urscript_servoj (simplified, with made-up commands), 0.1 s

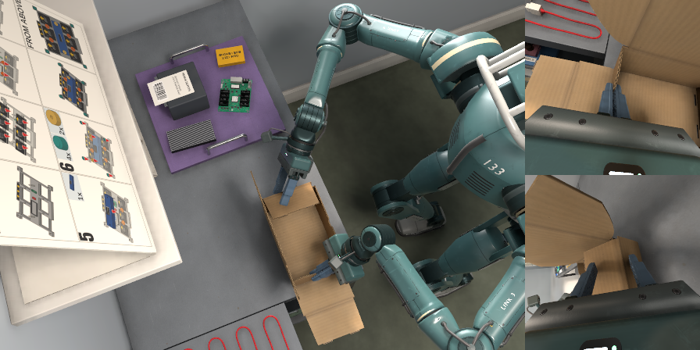R joints 71 51 -76 109 -112 41 72, 548 -101 908, 55 58 -60, 3 -73 -68, 58. L joints 87 35 -99 114 -141 78 91, 527 110 864, 68 3 -73, 4 -100 0, 3. Torso joints 307. Base. Camera 688 388 2301, -7 -37 -93, -95 30 -4
right: servoj([1.2458, 0.8944, -1.3248, 1.8980, -1.9558, 0.7122, 1.2628])
right: rq_move(122)
left: servoj([1.5177, 0.6176, -1.7354, 1.9976, -2.4550, 1.3618, 1.5828])
left: rq_move(249)
set_torso([0.307])
set_base([0.000, 0.000, 0.0000])

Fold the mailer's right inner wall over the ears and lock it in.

right: servoj([1.3585, 0.7825, -1.3982, 1.8943, -2.0773, 0.9491, 1.3279])
right: rq_move(129)
left: servoj([1.5108, 0.6165, -1.7408, 1.9898, -2.4516, 1.3552, 1.5802])
left: rq_move(254)
set_torso([0.306])
set_base([0.000, 0.000, 0.0002])
